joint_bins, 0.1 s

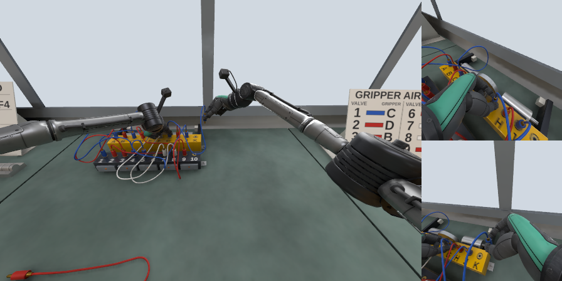R joints 94 17 -70 47 90 -44 36, 767 -12 151, 1 69 -72, 100 0 0, 3, tips 16 32 124, 17 56 126, 7 45 63, -10 43 56, -22 42 51. L joints 109 32 -107 78 50 -59 134, 745 153 84, 48 -39 -78, -55 -83 8, 2, tips 14 -34 125, 17 -57 126, 6 -44 64, -10 -43 57, -22 -42 52. Torso joints 171. Base. Camera 190 -4 430, 82 -4 -58, -4 -100 1

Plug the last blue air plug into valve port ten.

128 128 128 127 128 128 128 0 128 128 128 128 128 128 128 128 128 128 128 128 128 128 128 129 124 128 124 132 123 125 21 127 135 129 127 121 129 128 128 130 128 128 129 128 129 129 128 128 128 128
